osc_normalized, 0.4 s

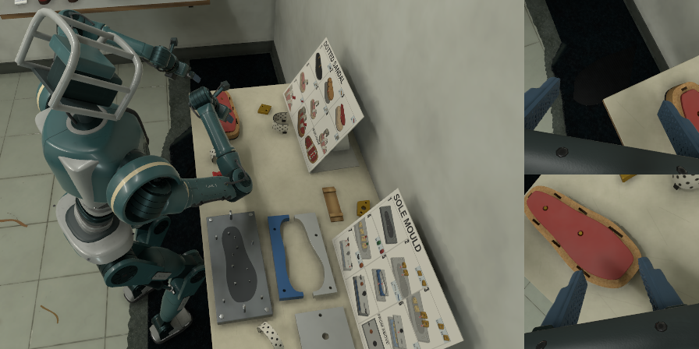R 484 73 115, 50 19 -85, 35 -94 0, 58. L 507 354 109, 53 24 -81, 40 -92 -1, 110. Base. Camera -135 -856 1251, 40 45 -80, 77 -64 2

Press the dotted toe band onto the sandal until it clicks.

[-0.237, -0.290, 0.014, -0.009, 0.005, -0.650, -0.06, 0.000, 0.000, 0.000, 0.000, 0.000, 0.000, -1.00, 0.000, 0.000, 0.000]
